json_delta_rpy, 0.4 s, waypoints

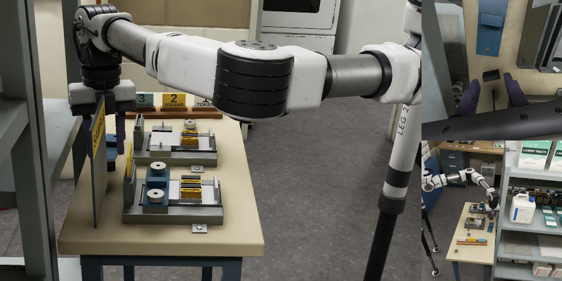R 720 -257 44, 1 12 -99, -100 6 0, 42. Base. Camera 892 637 511, -35 -83 -44, -93 37 5

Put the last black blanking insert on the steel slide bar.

{"arm": {"position": {"x": -0.7, "y": -1.9, "z": -20.0}, "rotation": {"roll": -0.4, "pitch": 0.4, "yaw": -0.7}}, "base": {"forward": 0.0, "left": 0.4, "turn_left": 0.0}}
